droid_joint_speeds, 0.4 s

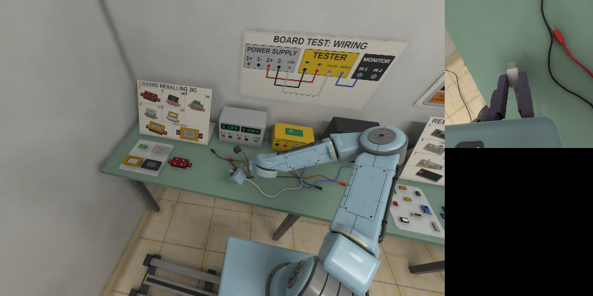R joints 30 73 65 131 -146 35 -125, 467 232 69, 26 61 -75, 92 -39 0, 16. Torso joints 524. Base. Camera 16 200 749, 64 13 -76, 20 -98 0

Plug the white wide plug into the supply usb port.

[0.08, 0.07, 0.11, -0.07, -0.21, 0.51, 0.34, 1.00, 0.000, 0.000, 0.000, 0.000]
